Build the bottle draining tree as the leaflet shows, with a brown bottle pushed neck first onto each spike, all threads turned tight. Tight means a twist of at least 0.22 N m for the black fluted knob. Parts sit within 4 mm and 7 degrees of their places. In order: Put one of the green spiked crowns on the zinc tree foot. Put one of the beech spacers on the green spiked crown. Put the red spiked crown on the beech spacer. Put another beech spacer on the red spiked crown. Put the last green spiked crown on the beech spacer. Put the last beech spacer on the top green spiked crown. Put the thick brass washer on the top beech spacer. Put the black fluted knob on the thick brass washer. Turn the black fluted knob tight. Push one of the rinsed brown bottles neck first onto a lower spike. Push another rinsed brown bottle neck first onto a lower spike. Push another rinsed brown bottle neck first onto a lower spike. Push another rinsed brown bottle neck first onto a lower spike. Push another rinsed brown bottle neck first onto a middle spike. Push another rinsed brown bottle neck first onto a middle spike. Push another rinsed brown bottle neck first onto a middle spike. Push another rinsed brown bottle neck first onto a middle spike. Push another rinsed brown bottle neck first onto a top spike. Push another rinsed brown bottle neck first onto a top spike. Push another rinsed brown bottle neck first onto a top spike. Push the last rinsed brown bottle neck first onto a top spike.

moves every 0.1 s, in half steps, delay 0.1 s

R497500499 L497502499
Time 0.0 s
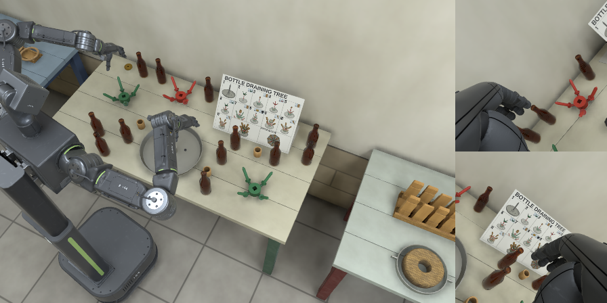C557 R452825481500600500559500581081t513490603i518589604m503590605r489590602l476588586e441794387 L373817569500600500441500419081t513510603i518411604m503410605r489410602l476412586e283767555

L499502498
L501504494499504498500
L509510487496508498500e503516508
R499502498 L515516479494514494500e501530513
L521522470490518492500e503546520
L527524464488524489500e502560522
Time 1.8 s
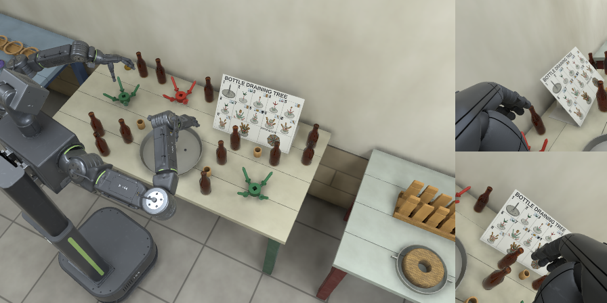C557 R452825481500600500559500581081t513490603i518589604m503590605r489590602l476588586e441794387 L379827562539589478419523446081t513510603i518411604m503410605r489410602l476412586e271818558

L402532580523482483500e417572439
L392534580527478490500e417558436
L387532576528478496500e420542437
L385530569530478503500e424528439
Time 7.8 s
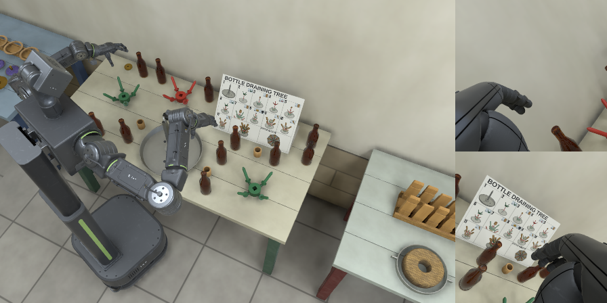C557 R469825483500600500570500572081t513490603i518589604m503590605r489590602l476588586e445794392 L360856613540591513432539438081t513511603i520411604m505410605r492467556l482468550e263840559

L464656506455470504500
L464656506455470504500
L464654506457472503500
L467642507460474504500
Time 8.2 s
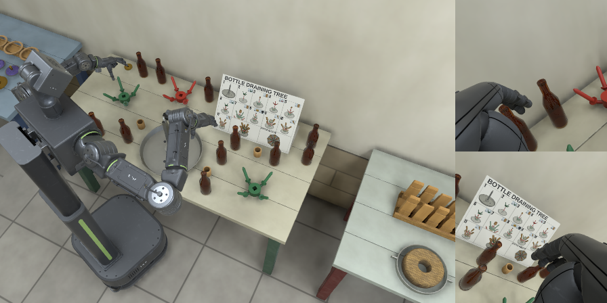C557 R469825483500600500570500572081t513490603i518589604m503590605r489590602l476588586e445794392 L355881614538593496443520420081t513511603i520411604m505410605r492467556l482468550e265848552

L470626505466476502500
L477594505473482503500
L485566502482488502500
L491538501489492502500
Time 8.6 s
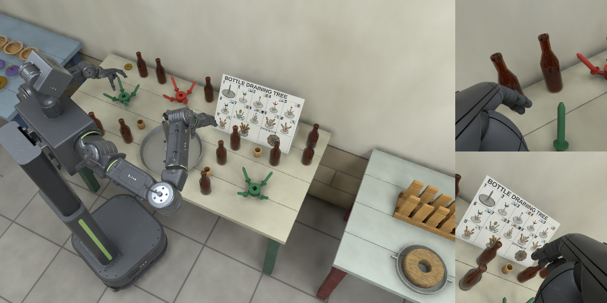C557 R469825483500600500570500572081t513490603i518589604m503590605r489590602l476588586e445794392 L350900615538591483454503411081t513511603i520411604m505410605r492467556l482468550e269854549

hold
hold
L497502499
hold
hold
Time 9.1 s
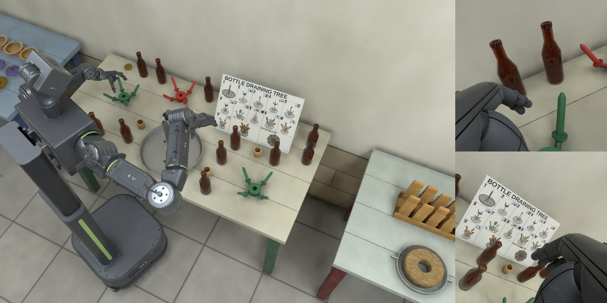C557 R469825483500600500570500572081t513490603i518589604m503590605r489590602l476588586e445794392 L349904615538591481456500410081t513511603i520411604m505410605r492467556l482468550e270855549

L500532500t500495501i500505501m500505500
L500566500
L499596498m500505500
L499606498t500495501i500502500m500501500
L499598498t500499500m500501500
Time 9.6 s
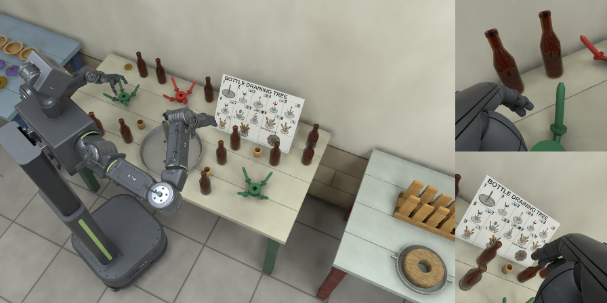C557 R469825483500600500570500572081t513490603i518589604m503590605r489590602l476588586e445794392 L349912615538590481456499410078t513506604i520416605m505415605r492467556l482468550e273857549

L499582498
L499558498i500499500
L497536499
L497518499
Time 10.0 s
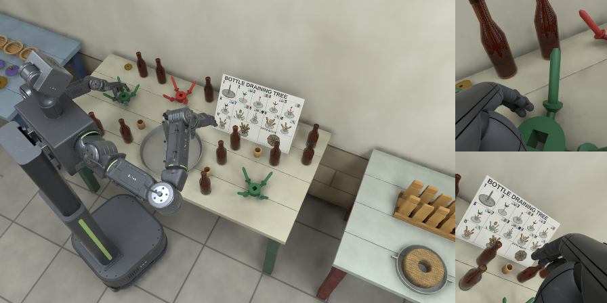C557 R469825483500600500570500572081t513490603i518589604m503590605r489590602l476588586e445794392 L349926615538590481456500410076t513505604i520417605m505416605r492467556l482468550e279861548

hold
Lr500499500
hold
hold
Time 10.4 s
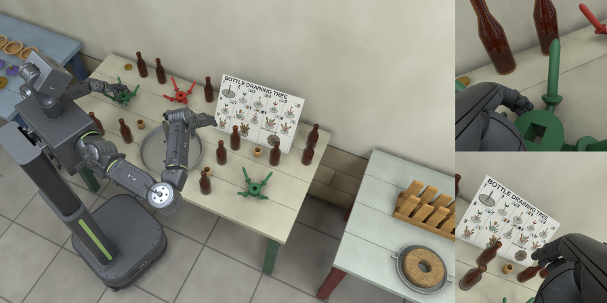C557 R469825483500600500570500572081t513490603i518589604m503590605r489590602l476588586e445794392 L349928615538591481456500410076t513505604i520416605m505416605r492467556l482468550e280861548

L500504500t500495500i500505500m500505500
Lt500489500i500510500m500510500
L500504500t500487500i500512500m500512500
Lt500488500i500511500m500512500
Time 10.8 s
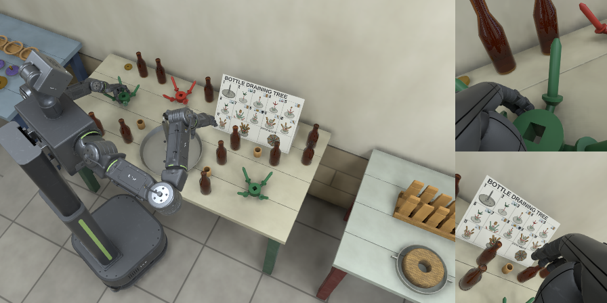C557 R469825483500600500570500572081t513490603i518589604m503590605r489590602l476588586e445794392 L349928615538591481456500410067t513500604i520421605m505420605r492466556l482468550e280861548

Lt500494500i500512500m500512500
Lt500486499i500505500m500505499r500500499
Lt502472496i499510500m500510498r500500497l500500498
Lt504460490i499514498m500514496l501500498
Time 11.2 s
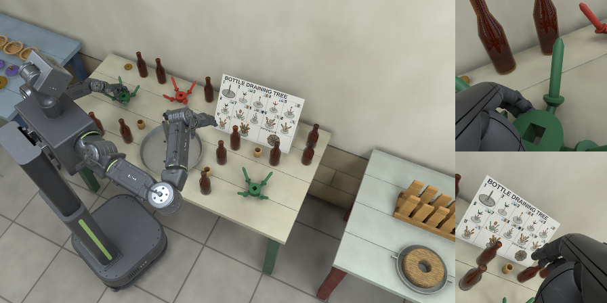C557 R469825483500600500570500572081t513490603i518589604m503590605r489590602l476588586e445794392 L349928615538591481456500410054t512496604i520429606m505428606r492466556l482468550e280861548

Lt503462491i499516498m500516496
Lt503462490i498519497m499519495r500500498l501499498
Li498520497r500500498
Lr500500498l500500498
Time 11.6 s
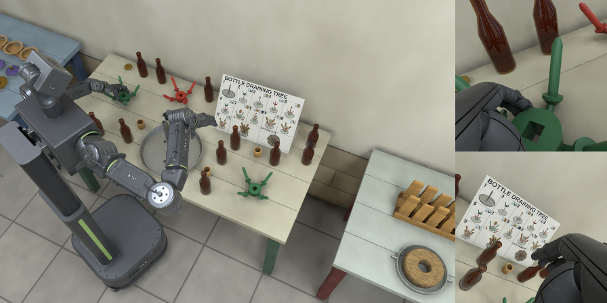C557 R469825483500600500570500572081t513490603i518589604m503590605r489590602l476588586e445794392 L349928615538591481456500410052t513492604i520428605m505427605r492466553l483467548e280861548

L499492498m500519496r500500498l500500498
L499470498
L504444495500502500500r500500498l500500498
L510420486500504500500
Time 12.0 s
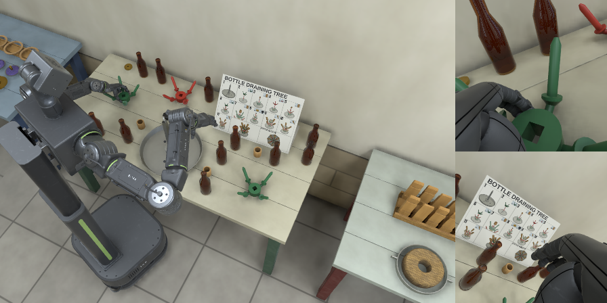C557 R469825483500600500570500572081t513490603i518589604m503590605r489590602l476588586e445794392 L349927615538591481456500410052t513492605i520428605m505427605r492466550l482467545e279861548

L526406470499506503500r500499498l500499499
L544402454498510504500
L561404436498514504500
L574402423496518505500
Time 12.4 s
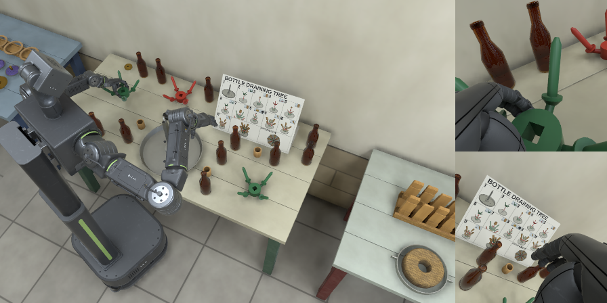C557 R469825483500600500570500572081t513490603i518589604m503590605r489590602l476588586e445794392 L353913611536591480454499411052t513492605i520428605m505427605r492466548l482466544e274859547

L580402412496520505500r500499499l500499499
L584400407495522503500
L584402405497522502500
L585402402497522502500
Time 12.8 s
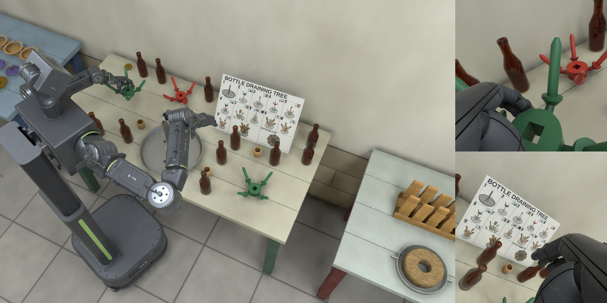C557 R469825483500600500570500572081t513490603i518589604m503590605r489590602l476588586e445794392 L365897597531592475445496417052t513492605i520428605m505427605r492465548l482465543e275858549

L586404399498522501500
L584404398500522500500e551486551
L585406395501522497500e548464574
L582410394502522496500e554444589
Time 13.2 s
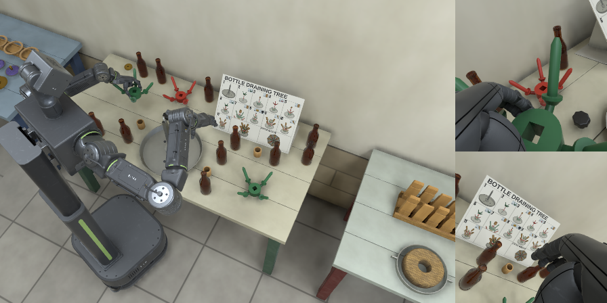C557 R469825483500600500570500572081t513490603i518589604m503590605r489590602l476588586e445794392 L379881581527592471436495424052t513492605i520428605m505427605r492464547l482465543e283859553

L580412393502522496500e565438589
L579414392502522496500e581436584
L579414389502522496500e598432578
L581418388502524496500e613426571
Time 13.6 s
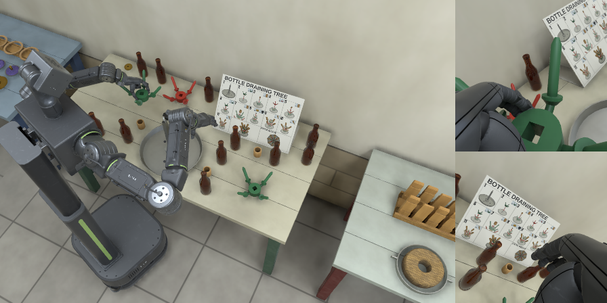C557 R469825483500600500570500572081t513490603i518589604m503590605r489590602l476588586e445794392 L393866564525592470427497432052t513492605i520428605m505427605r492464547l482465543e293851567

L584426386501528494500e621420561
L588436384500534496500e626412551
L585448388498536497500e623408538
L577462397496536498500e612422520
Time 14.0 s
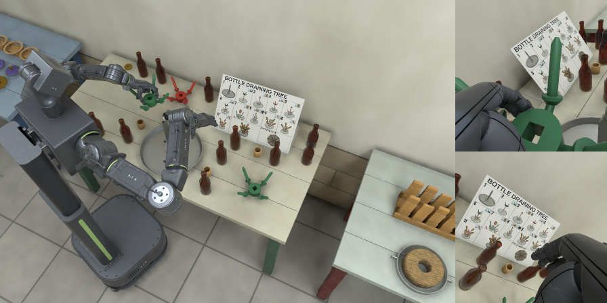C557 R469825483500600500570500572081t513490603i518589604m503590605r489590602l476588586e445794392 L407854545522592468418500443052t513492605i520428605m505427605r492464547l482465543e313839577

L563480416496530498500e589450503
L547500435496524498500
L530516458496516498500
L516528476
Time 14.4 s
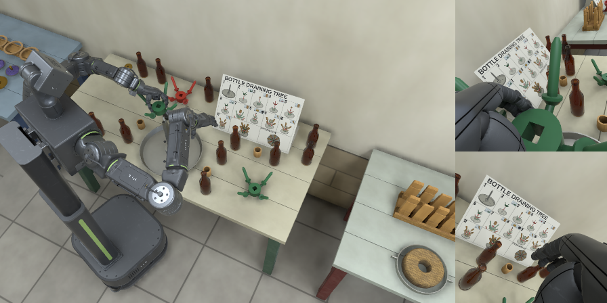C557 R469825483500600500570500572081t513490603i518589604m503590605r489590602l476588586e445794392 L419850530517591463409500458052t513492605i520428605m505427605r492464547l482465543e328829579

L507528489
hold
L499510498
hold
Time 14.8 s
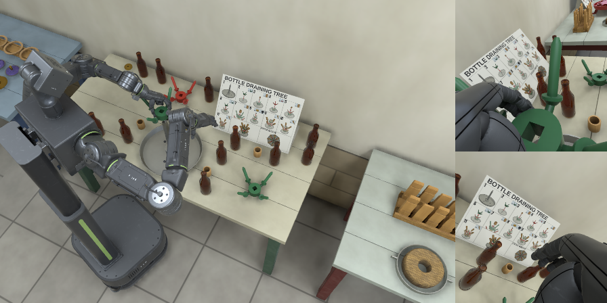C557 R469825483500600500570500572081t513490603i518589604m503590605r489590602l476588586e445794392 L421854527516591461407500462052t513492605i520428605m505427605r492464547l482465543e330832577

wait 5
L496500500
hold
Lt504462489i498519497r499499499
hold
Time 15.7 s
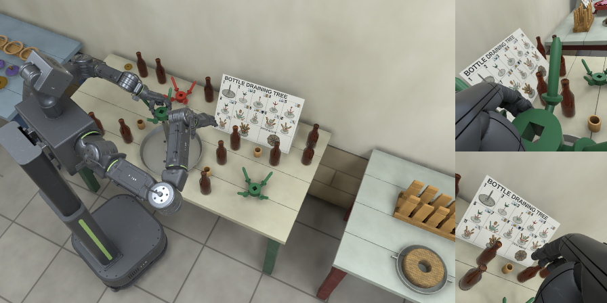C557 R469825483500600500570500572081t513490603i518589604m503590605r489590602l476588586e445794392 L421854527516591461408500462052t513492605i520428605m505427605r492464547l482465543e330832577

hold
L499502498500502500500
L500506500501502502500
L500510500
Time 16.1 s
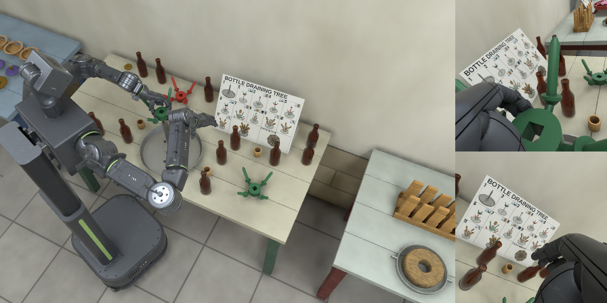C557 R469825483500600500570500572081t513490603i518589604m503590605r489590602l476588586e445794392 L421854527516591461407500462052t513492605i519428605m505427605r491464547l482465543e330832577

L500514500
L498516501
L497516499
L497514499
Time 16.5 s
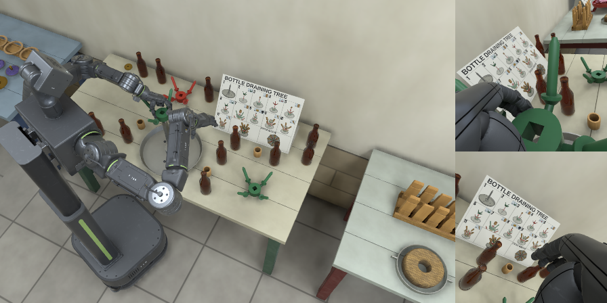C557 R469825483500600500570500572081t513490603i518589604m503590605r489590602l476588586e445794392 L421856527515591461407499463052t514492605i519428605m505427605r491464547l482465543e330833577

L497514499
L497516499
L497516499
L497516499
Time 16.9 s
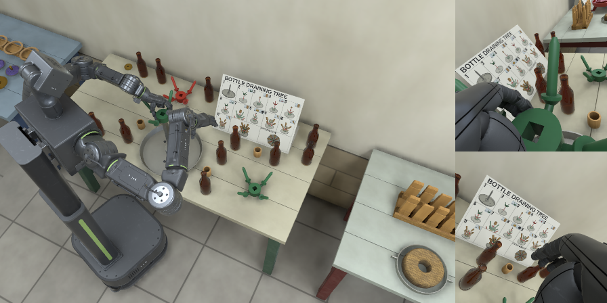C557 R469825483500600500570500572081t513490603i518589604m503590605r489590602l476588586e445794392 L421859528515591461407499463052t514492605i519428605m505427605r491464547l482465543e330834576

L497514499
L497514499
L497516499t502463490m501519496
L497516499
